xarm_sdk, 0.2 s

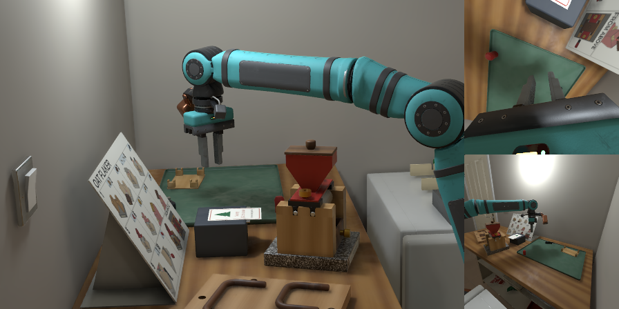R 696 -364 155, -1 -2 -100, 81 59 -2, 26. Base. Camera 557 1390 616, 5 -97 -25, -100 -4 -5
arm.set_servo_cartesian([696.3, -364.2, 154.6, -179.0, 0.5, 126.0])
arm.set_gripper_position(203)
base.move(0.0, 0.0, 0.0)

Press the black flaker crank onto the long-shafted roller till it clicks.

arm.set_servo_cartesian([743.7, -407.8, 119.8, -178.9, 0.9, 124.0])
